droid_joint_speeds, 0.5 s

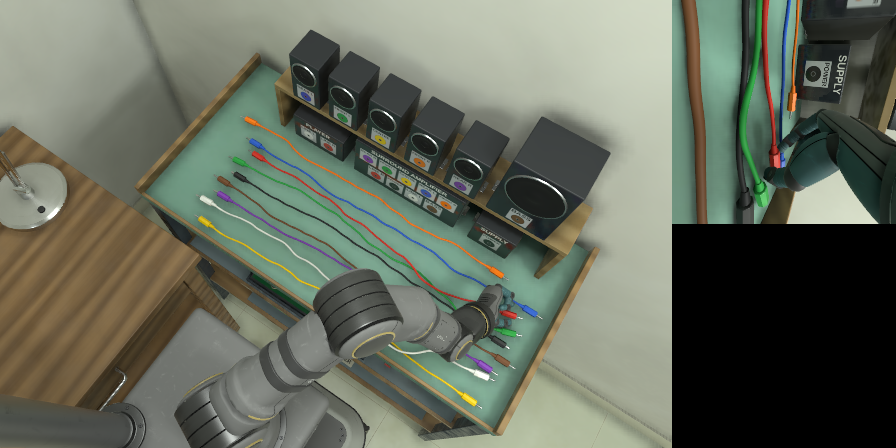R joints 22 46 -13 111 -20 -36 -36, 506 -289 11, 25 -65 -71, 95 31 5, 14, tips 12 21 104, 13 58 105, 5 37 62. Torso joints 588. Base. Camera 111 -148 1062, 32 21 -92, 56 -83 0

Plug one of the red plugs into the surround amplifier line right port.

[0.00, 0.00, 0.00, 0.00, 0.00, 0.00, 0.00, 0.95, 0.001, 0.013, 0.000, 0.002, -0.020, 0.001, 0.000, 0.000, 0.000, 0.000, 0.000, 0.000, 0.000]
